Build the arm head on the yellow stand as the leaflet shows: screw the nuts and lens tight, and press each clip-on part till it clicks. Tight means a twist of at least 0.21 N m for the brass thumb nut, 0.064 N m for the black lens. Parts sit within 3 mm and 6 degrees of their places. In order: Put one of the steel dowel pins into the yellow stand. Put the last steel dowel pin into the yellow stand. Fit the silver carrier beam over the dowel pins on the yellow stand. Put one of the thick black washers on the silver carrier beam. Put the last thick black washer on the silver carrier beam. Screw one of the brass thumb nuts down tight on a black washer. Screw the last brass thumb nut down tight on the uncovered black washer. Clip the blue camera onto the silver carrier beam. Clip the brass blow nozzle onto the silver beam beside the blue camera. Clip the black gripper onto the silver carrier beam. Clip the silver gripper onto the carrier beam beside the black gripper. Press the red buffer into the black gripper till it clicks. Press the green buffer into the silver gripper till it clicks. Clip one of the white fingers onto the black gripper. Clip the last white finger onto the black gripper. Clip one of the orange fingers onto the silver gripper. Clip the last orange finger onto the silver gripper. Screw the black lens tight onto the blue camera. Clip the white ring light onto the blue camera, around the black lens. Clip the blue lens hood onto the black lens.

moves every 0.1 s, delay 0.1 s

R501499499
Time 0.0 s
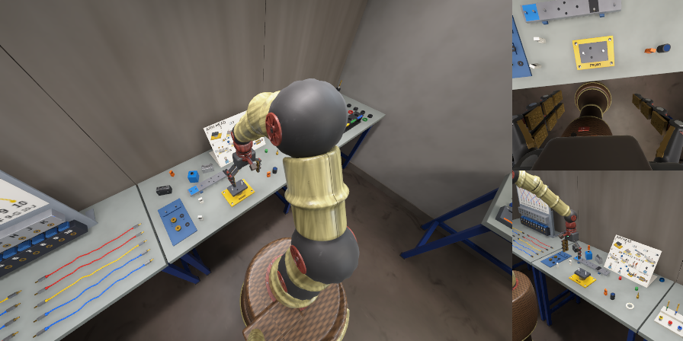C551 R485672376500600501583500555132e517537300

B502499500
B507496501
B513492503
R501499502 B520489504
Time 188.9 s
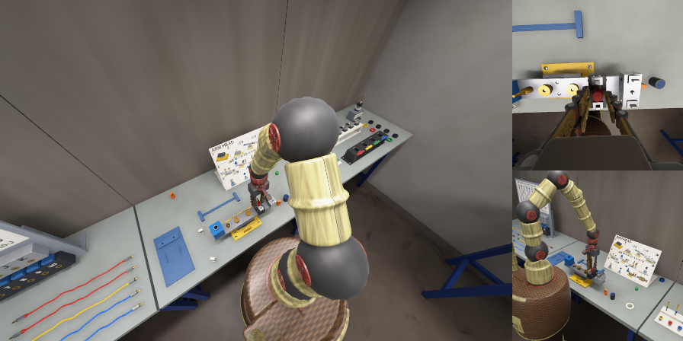C551 R501702358500600500583500556033e519545304

R502465501
R504458505500501500504
R509453517
R514453531
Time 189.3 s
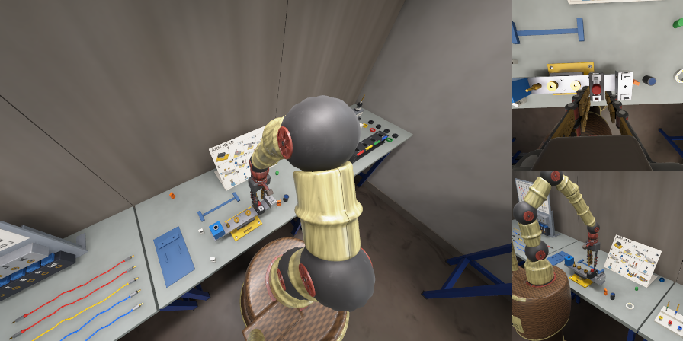C551 R502688360500600501583500555033e523539294

R521464547
R526477557
R529489562
R529495563
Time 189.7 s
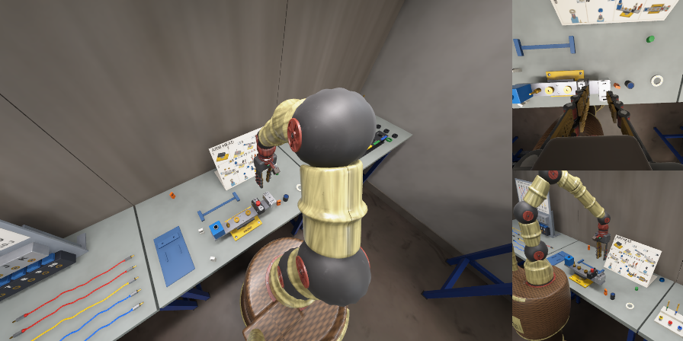C551 R509675377499600500583501555037e524538299

R530499562
R530499562
R529501562
R528504561
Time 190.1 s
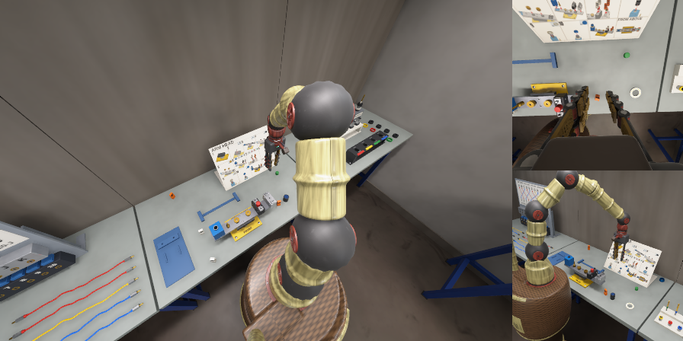C551 R522674406499600499583501555037e528548322

R527514559
R525525554
R519542540
R512554527
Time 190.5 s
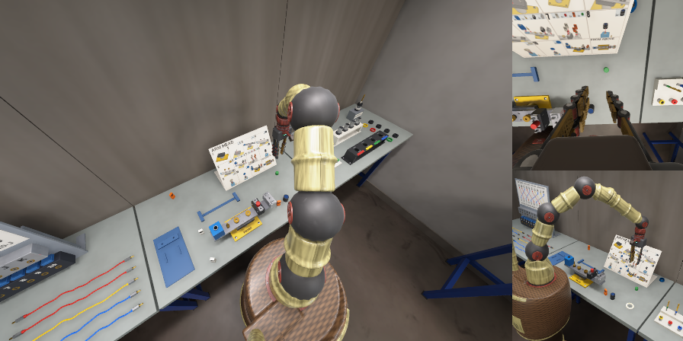C551 R533682429499600499583501555037e532562341

R506563512
R502565503
R500564499
R499558498
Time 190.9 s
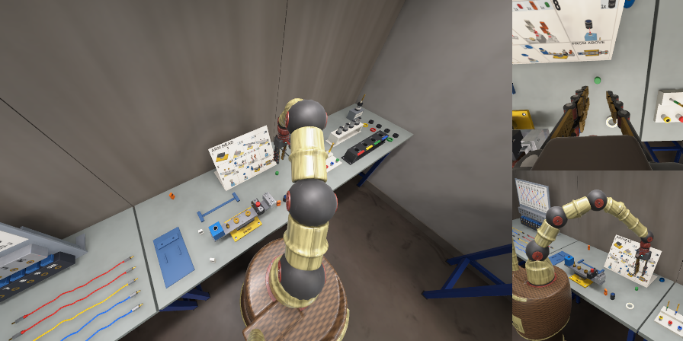C551 R535704435500600499583501555037e533573350

R499544498502500500500
R500529498
R500512498
hold
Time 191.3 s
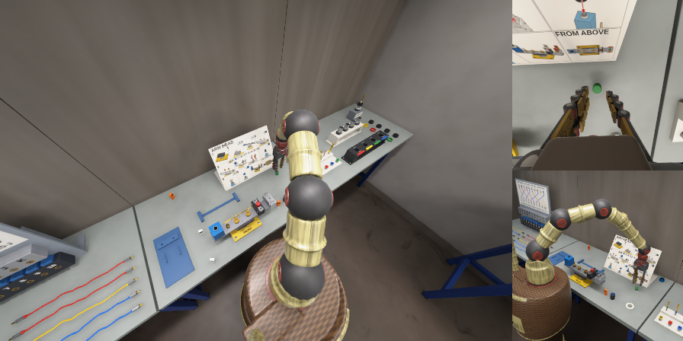C551 R535725435500600500583500555037e533584356

R499499498
hold
hold
hold
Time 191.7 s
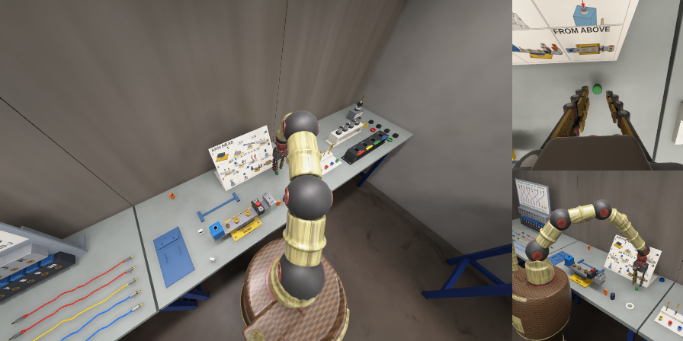C551 R535725435500600501583500555037e533585357

hold
hold
R499497499
R499498499
hold
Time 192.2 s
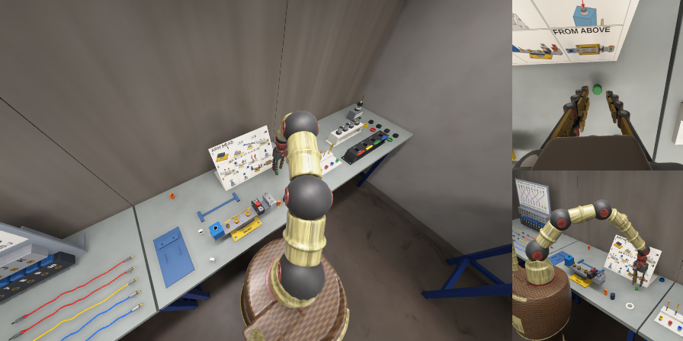C551 R535725435500600501583500555037e533585357

hold
R500509498
R500519498
R500523498
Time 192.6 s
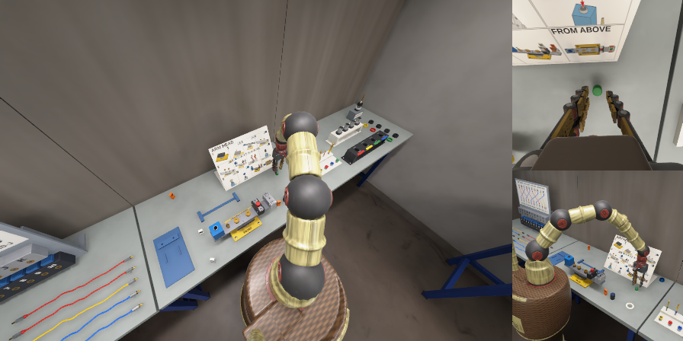C551 R535730435500600500583500555037e533588359

R500516500
R499508498
hold
hold
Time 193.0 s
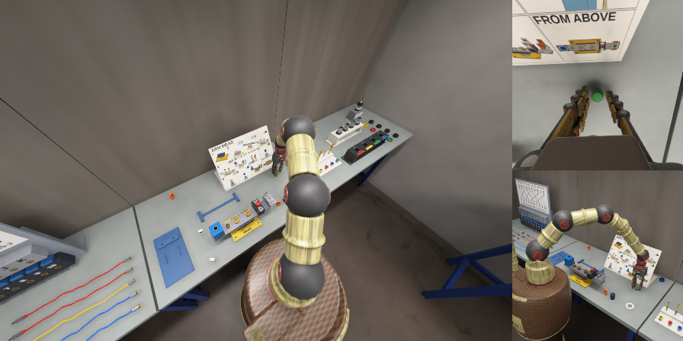C551 R535735434500600500583500555037e533591360

R500497499500499500473
hold
hold
hold
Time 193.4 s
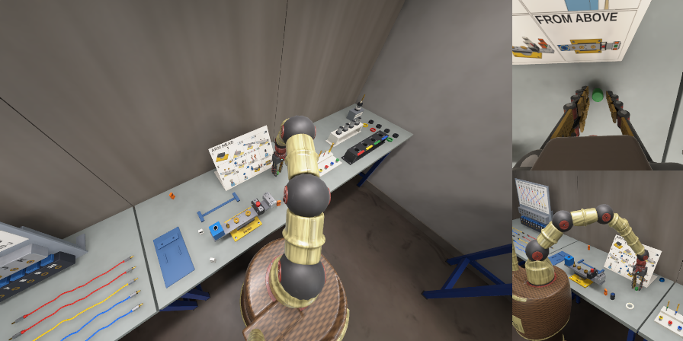C551 R535735435500600500583500556032e533591360

hold
R500498498
hold
hold
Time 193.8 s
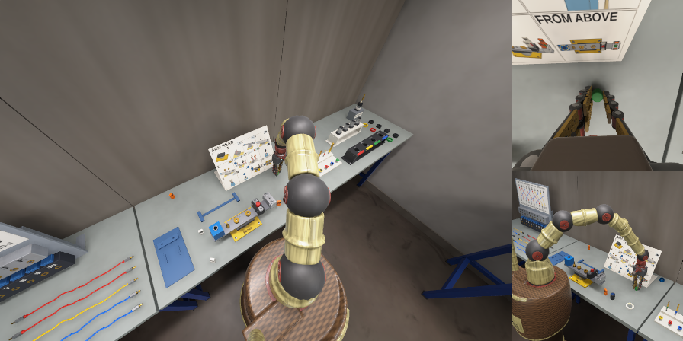C551 R535735435500600500583500556022e533591360

hold
hold
R498489494
R496479487
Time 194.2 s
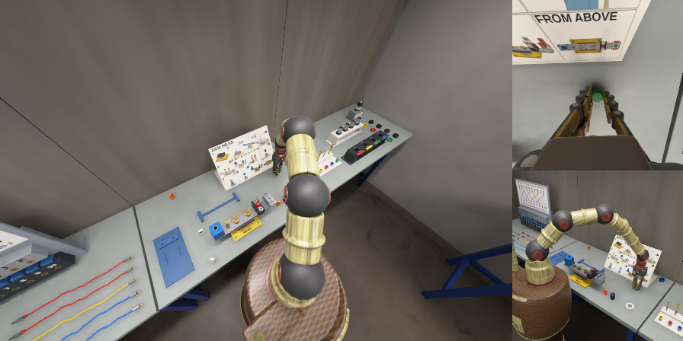C551 R535735434500600500583500556022e533591360

R493468474
R490463460
R487460451
R485459447
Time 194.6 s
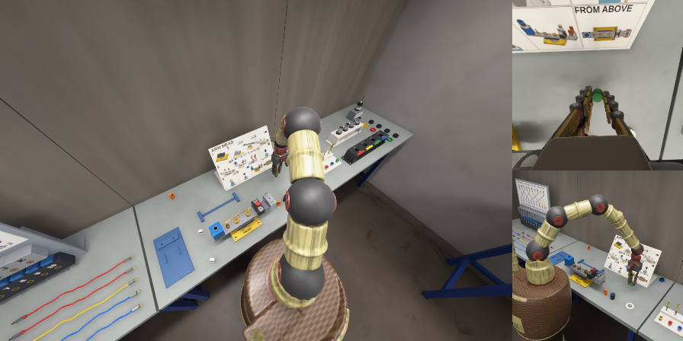C551 R531722422500600502583499556022e531578351

R484461444
R484462444
R484463443
R484463444
